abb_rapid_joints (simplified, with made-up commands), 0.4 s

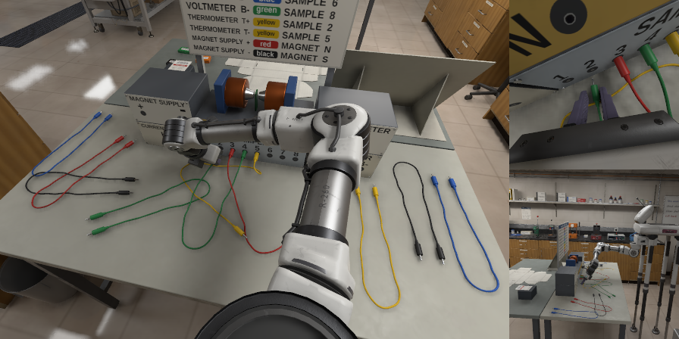R joints 15 95 -106 103 61 -80 106, 757 260 16, 49 -11 -86, -20 -98 0, 22. Torso joints 606. Base. Head 12 49. Camera 246 16 595, 65 14 -75, 21 -98 0
MoveAbsJ [14.9,95.5,-105.8,103.4,61.4,-80.4,106.0], v10, fine, tool0;
g_MoveTo 22.4;
Set_torso [605.9];
Set_base [0.0,0.0,0.0];
Set_head [12.0,48.7];

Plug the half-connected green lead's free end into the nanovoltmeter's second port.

MoveAbsJ [14.9,95.2,-106.0,103.3,61.1,-80.3,106.1], v10, fine, tool0;
g_MoveTo 0.3;
Set_head [12.1,48.5];
